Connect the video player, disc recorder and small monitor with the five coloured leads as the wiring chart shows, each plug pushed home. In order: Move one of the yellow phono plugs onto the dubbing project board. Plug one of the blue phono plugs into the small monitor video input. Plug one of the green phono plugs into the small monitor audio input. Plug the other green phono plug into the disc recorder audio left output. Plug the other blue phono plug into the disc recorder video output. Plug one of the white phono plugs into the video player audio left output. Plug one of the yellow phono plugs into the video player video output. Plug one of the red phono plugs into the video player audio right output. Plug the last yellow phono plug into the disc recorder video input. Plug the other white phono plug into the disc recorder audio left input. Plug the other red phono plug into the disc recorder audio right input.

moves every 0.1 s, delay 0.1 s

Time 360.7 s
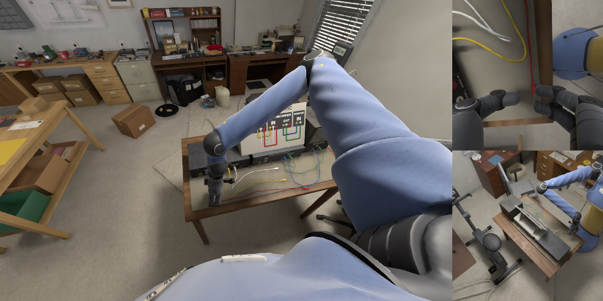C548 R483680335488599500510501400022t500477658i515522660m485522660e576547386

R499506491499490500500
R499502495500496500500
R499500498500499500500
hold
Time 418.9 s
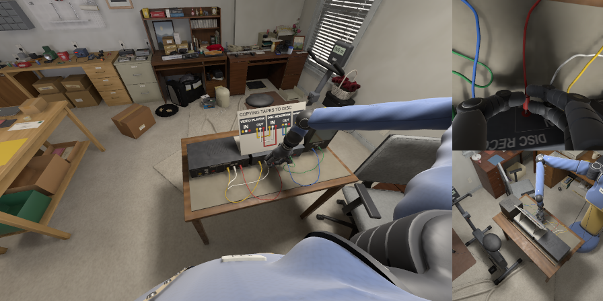C548 R571686391484598508403486480001t500485659i515506661m485512661e666551331

R499499501500500500500
hold
hold
R499498503
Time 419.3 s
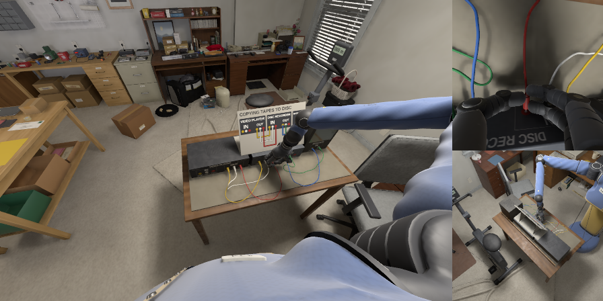C548 R571686392484598508403486480001t500485659i515506661m485512661e665552332

R498498506
R497499508
R497498508
R498498508
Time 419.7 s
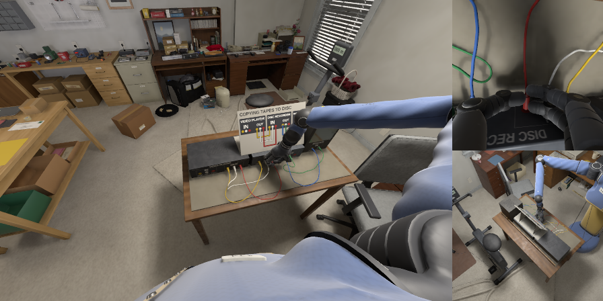C548 R571686394484598508403486480001t500485659i515507661m485512661e665552333

R498498508
R498498505
hold
R499498502
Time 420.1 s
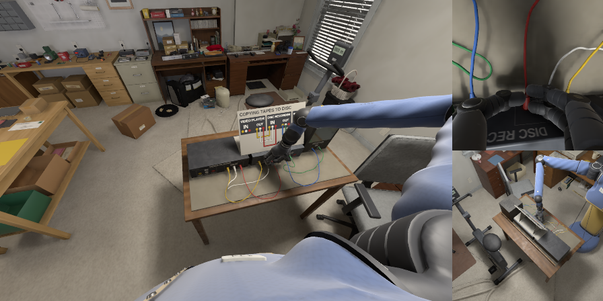C548 R570686395484598508403486480001t500485659i515507661m485512661e664552334

R499498500
hold
R499498500
hold
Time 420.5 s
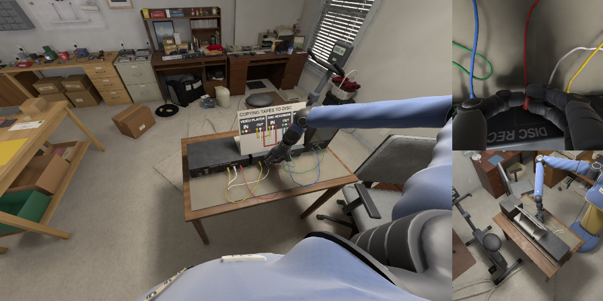C548 R571686394484598508403486480001t500485659i515507661m485512661e664552333

hold
Rt500515490i500488492m500487492
Rt500506495i500499496m500496496
Rt500496498i500511498m500506498
Rt500492500i500515499m500510499
Rt500490502i500514501m500510500
Rt500494501i500507501m500509501
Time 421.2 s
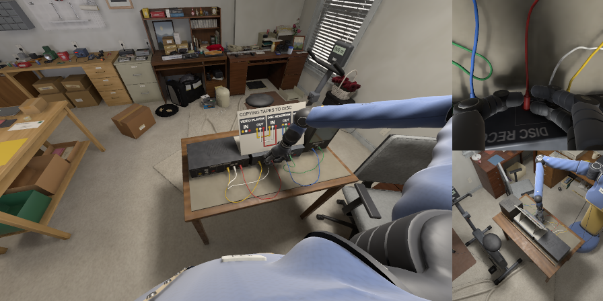C548 R570686394484598508403486480015t500480658i515518659m485517659e664552333

Rt500498500m500507501
hold
R499498499t500501500
R499497498m500502501
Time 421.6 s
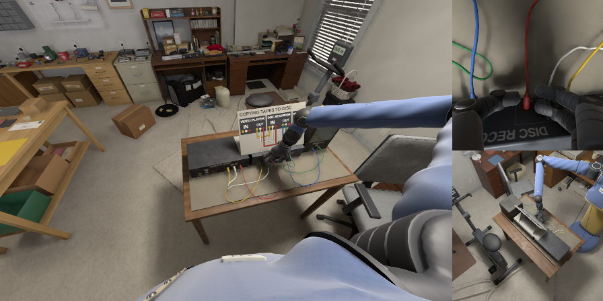C548 R570686394484598508403486480024t500476659i515522660m485524660e664552333

R499495497m500501501
R500493496m500499501
R501486494m500498500
R501478490500500499500m500497499
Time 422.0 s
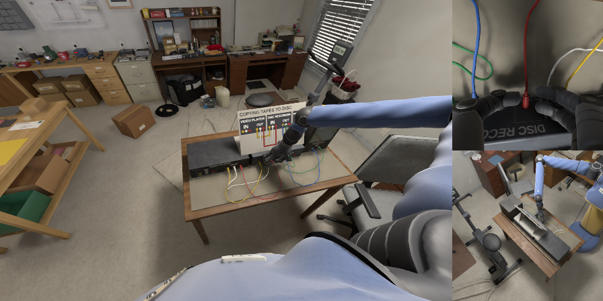C548 R571684393484598508403486480024t500477659i515522660m485525661e665551332

R502470485500500498500e508489490
R503463480500500497500e508487488
R504459475499500496500m500499500e510488485
R505458470499501496500e512490482
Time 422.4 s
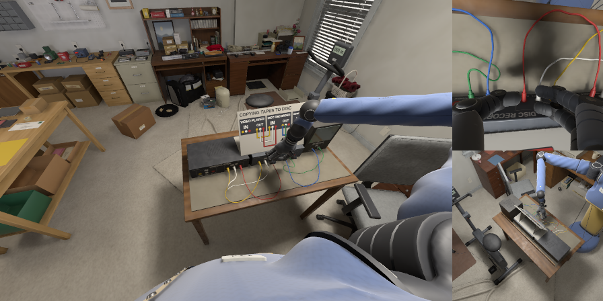C548 R572670386487599509403489480022t500477659i515522660m485522660e669547327

R506456466499501495500e511490482
R506456464499500495500e511490482
R506458464499500495500e511492482
R505460466499500496500
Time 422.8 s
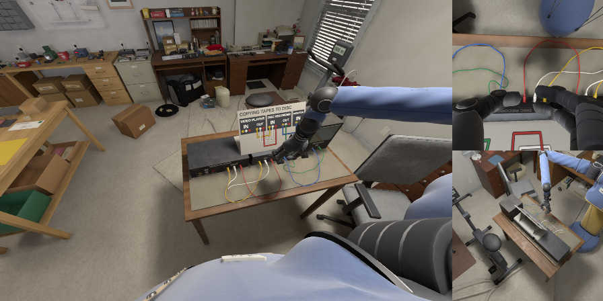C548 R576651372493599510402495481022t500477659i515522660m485522660e674543318

R505468471499500496500
R503477479
R501486489498500498500
hold
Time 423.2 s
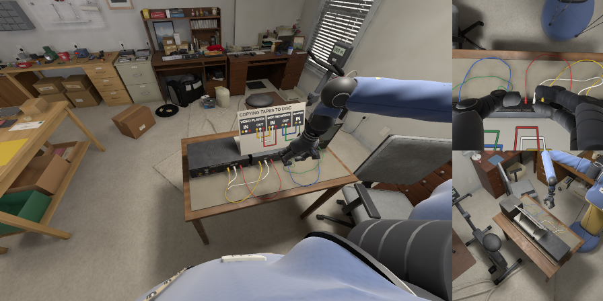C548 R578639361497599510402499481022t500477659i515522660m485522660e678540312

R499498498
R499499498
hold
hold
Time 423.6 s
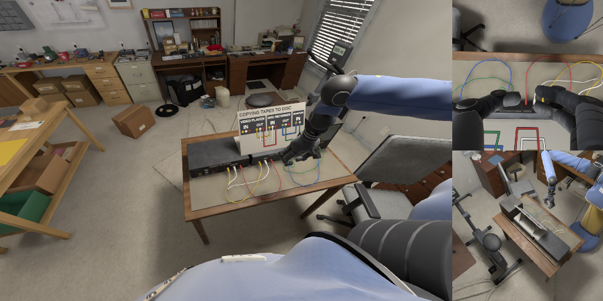C548 R578639361498600508402500481022t500477659i515522660m485522660e677540313

hold
R499498499
hold
hold
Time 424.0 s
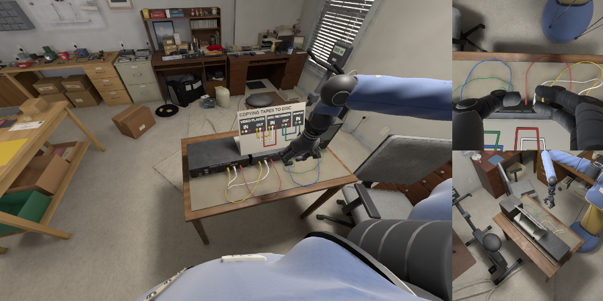C548 R578639361498600508402500481022t500477659i515522660m485522660e677540313

hold
hold
hold
hold
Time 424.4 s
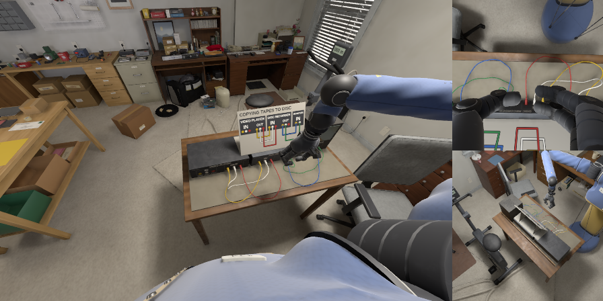C548 R578639361498600508402500481022t500477659i515522660m485522660e677540313

done
